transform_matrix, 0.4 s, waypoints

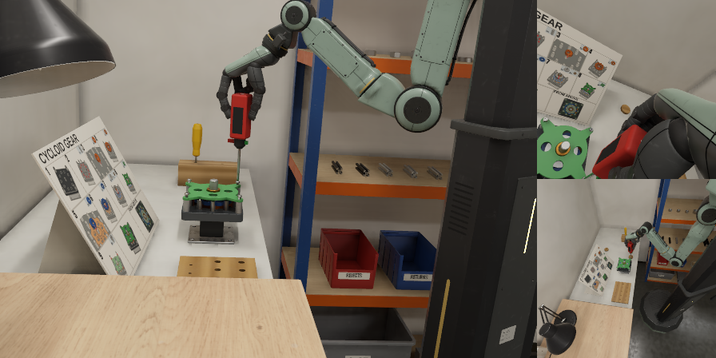R 413 305 299, -2 0 -100, 78 63 -1, 36, tips 20 27 149, 30 82 150, 8 82 149, -13 51 68. Base. Camera -734 949 487, 81 -52 -26, -52 -85 7
matrix: -0.632 0.775 -0.016 0.413 0.775 0.632 -0.001 0.305 0.010 -0.013 -1.000 0.299; gripper: 0.036; thumb: 0.020 0.027 0.149; index: 0.030 0.082 0.150; middle: 0.008 0.082 0.149; ring: -0.013 0.051 0.068
base: 0.000 0.000 0.000

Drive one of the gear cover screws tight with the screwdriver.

matrix: -0.632 0.775 -0.016 0.412 0.775 0.632 -0.001 0.305 0.009 -0.013 -1.000 0.291; gripper: 0.021; thumb: 0.023 0.060 0.139; index: 0.028 0.064 0.145; middle: 0.007 0.066 0.144
base: 0.000 0.000 -0.001
